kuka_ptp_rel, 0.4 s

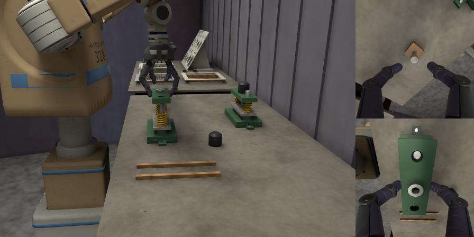R joints 120 -14 -95 98 -78 27 -155, 272 2 136, 1 -7 -100, 100 -3 1, 47, tips 0 -30 145, 0 33 146. L joints 133 43 -120 136 -69 20 -141, 291 280 125, 0 0 -100, -77 -64 0, 46, tips 0 31 146, 0 -31 146. Torso joints 482. Base. Camera 214 -995 360, 11 95 -30, 99 -11 0

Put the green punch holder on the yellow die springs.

R: PTP_REL {A1 -1.39, A2 -0.21, A3 -1.04, A4 0.40, A5 0.71, A6 -1.54, A7 0.46}
R: GRIP(31.7)
L: GRIP(46.0)
